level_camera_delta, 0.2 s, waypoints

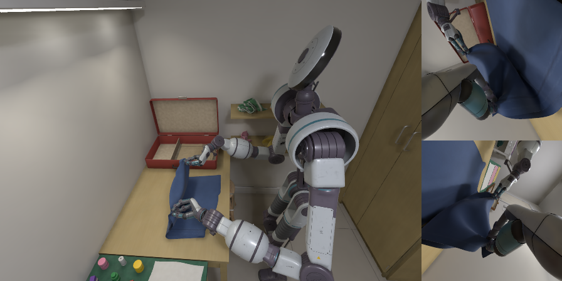R -205 842 1003, -99 16 -5, 5 0 -100, 0, tips 20 43 154, 30 62 155, 6 60 154. L -240 904 670, -97 26 0, 0 0 -100, 0, tips 20 -39 152, 28 -58 153, 6 -57 153. Base. Camera 1056, -3 56 83, 100 6 0

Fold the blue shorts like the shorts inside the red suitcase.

R522517501500500502500t502517495i499490496m500496498 L513508501499500502500t504475492i501515493m500506496 B500500500
